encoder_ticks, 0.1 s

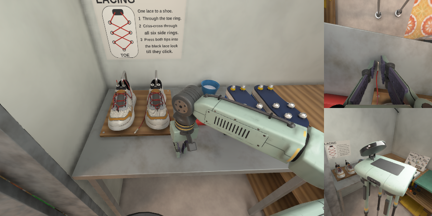R joints 101 102 -83 133 104 -87 38, 515 -187 28, 0 0 -100, 9 100 0, 14. Torso joints 605. Base. Head -17 41. Camera 236 -25 522, 72 -22 -66, -29 -96 0
3197,3212,1109,3562,3231,1057,2476,14,605,0,0,2048,1853,2518

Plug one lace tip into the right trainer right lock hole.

3149,3217,1111,3510,3239,1045,2472,36,605,0,0,2048,1854,2518
